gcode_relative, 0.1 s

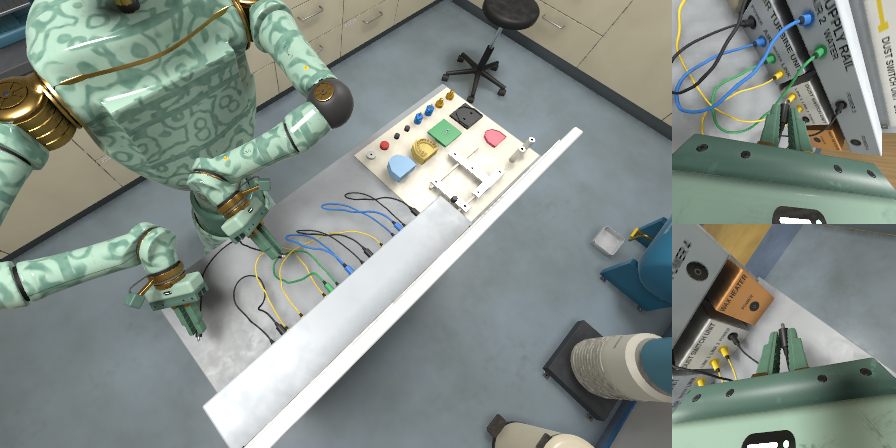R 466 -274 98, 73 -22 -64, -52 -78 -33, 12. L 455 -43 153, 82 9 -57, 47 -68 57, 13. Base. Camera 718 -127 855, -29 31 -91, 67 75 4

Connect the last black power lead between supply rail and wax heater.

T1 G91 G1 X8.4 Y-0.3 Z-0.1 A1.2 B-0.8 C3.2 S0.5
T2 G91 G1 X10.2 Y-22.4 Z4.1 A-1.9 B-1.0 C-3.4 S0.1
